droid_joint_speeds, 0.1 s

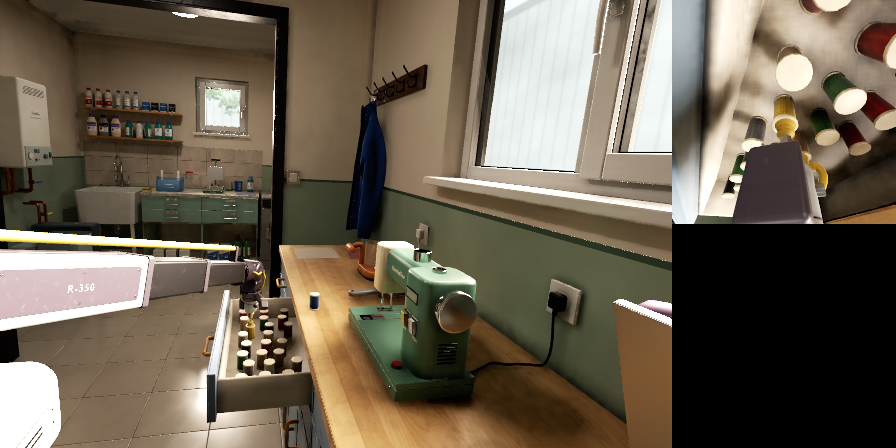R joints 26 75 187 189 0 -75 -66, 792 -368 766, 0 0 -100, 63 -77 0, 0. Torso joints 674. Camera -391 -369 1337, 96 -22 -18, -21 -98 6

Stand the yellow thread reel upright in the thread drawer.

[0.00, 0.00, 0.000, 0.000, 0.00, 0.00, 0.00, 1.00, 0.000]
